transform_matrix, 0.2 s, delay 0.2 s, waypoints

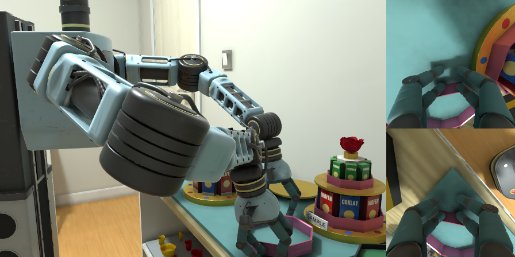R 428 -233 34, 26 -5 -96, -84 49 -25, 21, tips 19 -19 131, 19 19 131, -19 19 131, -19 -19 131. L 529 -58 35, 17 -20 -97, 84 -49 24, 22, tips 19 19 131, 19 -19 131, -19 -19 131, -19 19 131. Base. Camera 195 -814 398, 14 97 -18, 99 -15 -2
right matrix: -0.484 -0.836 0.259 0.428 -0.871 0.489 -0.047 -0.233 -0.087 -0.248 -0.965 0.034; gripper: 0.021; thumb: 0.019 -0.019 0.131; index: 0.019 0.019 0.131; middle: -0.019 0.019 0.131; ring: -0.019 -0.019 0.131
left matrix: 0.519 0.838 0.167 0.529 0.851 -0.487 -0.197 -0.058 -0.084 0.244 -0.966 0.035; gripper: 0.022; thumb: 0.019 0.019 0.131; index: 0.019 -0.019 0.131; middle: -0.019 -0.019 0.131; ring: -0.019 0.019 0.131
base: 0.000 0.000 0.000

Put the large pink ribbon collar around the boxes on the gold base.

right matrix: -0.483 -0.836 0.259 0.429 -0.871 0.489 -0.047 -0.231 -0.087 -0.249 -0.965 0.036; gripper: 0.020
left matrix: 0.515 0.841 0.163 0.527 0.853 -0.485 -0.193 -0.060 -0.083 0.238 -0.968 0.036; gripper: 0.023; index: 0.019 -0.020 0.131
